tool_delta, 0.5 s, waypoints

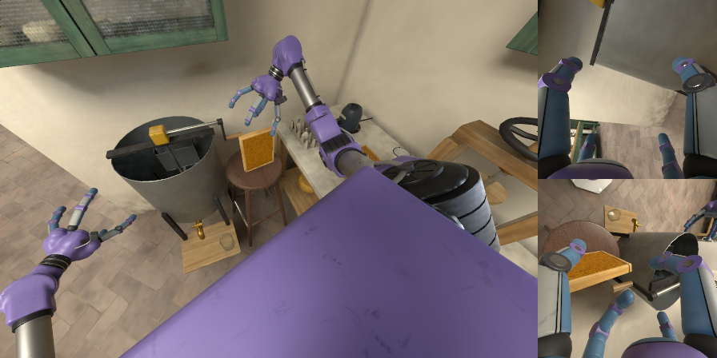R -69 461 671, -50 83 -26, -84 -39 39, 190, tips 0 -104 180, 64 0 179, 0 105 178, 1 0 151. L -640 618 298, -13 29 95, 94 34 2, 195, tips 0 110 179, 110 0 179, 0 -110 179, -110 0 179. Camera 721, 0 80 60, 100 0 0

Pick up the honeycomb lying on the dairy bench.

R480413490511500468506t500488497i500500500m500509498r515500479 L500500500
